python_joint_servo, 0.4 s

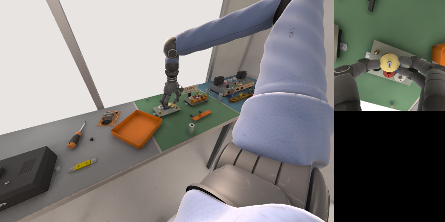R joints -22 124 19 122 -68 21 43, 586 -499 54, 0 -2 -100, -9 100 -2, 41, tips 0 -33 159, 15 30 160, -15 31 161. Torso joints 507. Base. Head -40 37. Camera 120 -64 487, 61 -51 -61, -65 -76 0
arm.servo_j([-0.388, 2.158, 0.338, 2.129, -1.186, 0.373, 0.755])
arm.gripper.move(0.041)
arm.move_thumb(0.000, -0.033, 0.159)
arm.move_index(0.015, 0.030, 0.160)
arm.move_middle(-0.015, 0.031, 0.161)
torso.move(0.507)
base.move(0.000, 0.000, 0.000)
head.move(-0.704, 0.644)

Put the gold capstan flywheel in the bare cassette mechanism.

arm.servo_j([-0.390, 2.161, 0.333, 2.129, -1.181, 0.371, 0.757])
arm.gripper.move(0.026)
arm.move_thumb(0.000, -0.024, 0.155)
arm.move_index(0.015, 0.023, 0.158)
arm.move_middle(-0.015, 0.024, 0.158)
head.move(-0.703, 0.644)
